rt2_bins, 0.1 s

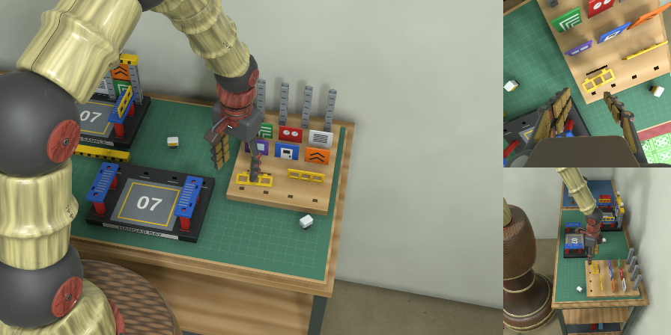R 554 -174 92, 2 1 -100, -40 -92 -1, 71. Base. Camera -284 -338 1094, 64 10 -76, 16 -99 1

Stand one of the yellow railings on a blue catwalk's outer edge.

0 128 123 126 128 127 143 67 128 128 128
